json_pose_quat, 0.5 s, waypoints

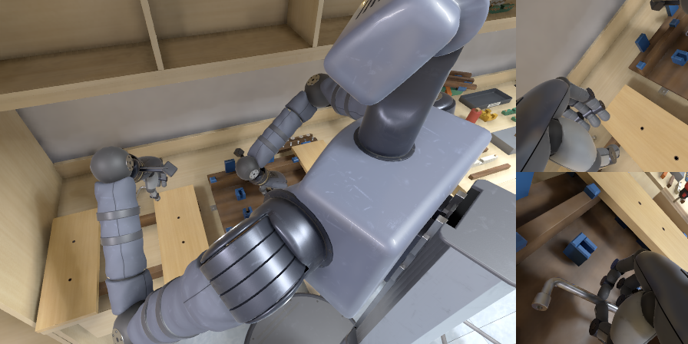R 400 -164 804, 0 0 -100, -24 -97 0, 0, tips 17 36 105, 21 55 108, 6 44 63, -10 42 57, -22 41 51. L 485 186 1031, 0 0 -100, -71 71 0, 31, tips 15 -24 125, 21 -70 125, 4 -70 125, -12 -70 122, -27 -72 109. Base. Camera -57 337 1624, 50 -47 -72, -68 -73 1
{"right": {"position": [0.400, -0.164, 0.804], "rotation": [0.000, 0.992, -0.123, 0.001], "gripper": 0.000, "thumb": [0.017, 0.036, 0.105], "index": [0.021, 0.055, 0.108], "middle": [0.006, 0.044, 0.063], "ring": [-0.010, 0.042, 0.057], "little": [-0.022, 0.041, 0.051]}, "left": {"position": [0.485, 0.186, 1.031], "rotation": [0.000, -0.383, 0.924, -0.001], "gripper": 0.031, "thumb": [0.015, -0.024, 0.125], "index": [0.021, -0.070, 0.125], "middle": [0.004, -0.070, 0.125], "ring": [-0.012, -0.070, 0.122], "little": [-0.027, -0.072, 0.109]}, "base": [0.000, 0.000, 0.000]}

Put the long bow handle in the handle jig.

{"right": {"position": [0.371, -0.226, 0.821], "rotation": [0.000, 0.981, -0.192, 0.001], "thumb": [0.019, 0.045, 0.101], "index": [0.021, 0.045, 0.102], "middle": [0.006, 0.045, 0.062], "ring": [-0.011, 0.042, 0.056], "little": [-0.022, 0.042, 0.050]}, "left": {"position": [0.485, 0.185, 1.031], "rotation": [0.000, -0.381, 0.924, 0.001], "index": [0.021, -0.069, 0.126], "little": [-0.027, -0.071, 0.109]}, "base": [0.000, 0.000, 0.001]}
